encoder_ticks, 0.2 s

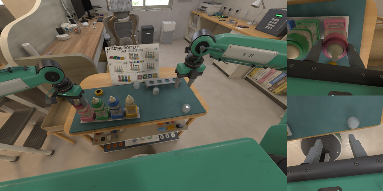R joints 111 61 -99 125 -77 92 -118, 459 -271 939, 1 0 -100, 1 -100 0, 61. L joints 103 61 -103 122 94 -85 -135, 479 284 864, 0 0 -100, 25 97 0, 55. Torso joints 500. Base. Camera 130 -12 1287, 64 -10 -76, -15 -99 0
3305,2745,925,3466,1169,3093,709,61,3224,2747,870,3440,3119,1078,517,55,500,0,0,2048

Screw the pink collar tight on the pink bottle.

3305,2746,925,3466,1168,3092,709,61,3219,2751,876,3440,3122,1079,212,65,500,0,0,2048
